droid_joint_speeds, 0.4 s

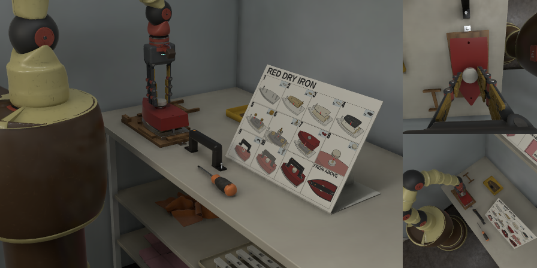R joints 1 1 42 109 0 28 -80, 451 -7 117, 0 0 -100, -98 19 0, 40. Torso joints 252. Base. Camera -667 -1412 701, 63 68 -37, 74 -68 1

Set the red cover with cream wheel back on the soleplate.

[0.00, 0.02, 0.02, 0.00, 0.00, -0.04, 0.00, 0.99, 0.000, 0.000, 0.000, 0.000]
